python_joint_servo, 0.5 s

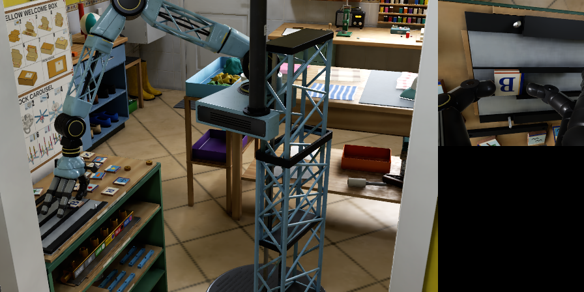R joints -38 59 22 98 -32 24 -29, 451 581 31, -3 13 -99, -29 95 13, 48, tips 0 -37 158, 30 119 162, 0 35 161, -30 121 160. Torso joints 687. Base. Camera -978 1643 978, 55 -74 -40, -80 -59 -1
arm.servo_j([-0.660, 1.038, 0.377, 1.708, -0.560, 0.411, -0.504])
arm.gripper.move(0.048)
arm.move_thumb(0.000, -0.037, 0.158)
arm.move_index(0.030, 0.119, 0.162)
arm.move_middle(0.000, 0.035, 0.161)
arm.move_ring(-0.030, 0.121, 0.160)
torso.move(0.687)
base.move(0.000, 0.000, 0.000)

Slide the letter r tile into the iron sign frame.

arm.servo_j([-0.736, 1.079, 0.389, 1.593, -0.537, 0.478, -0.475])
arm.gripper.move(0.049)
arm.move_index(0.030, 0.120, 0.161)
arm.move_ring(-0.030, 0.122, 0.160)
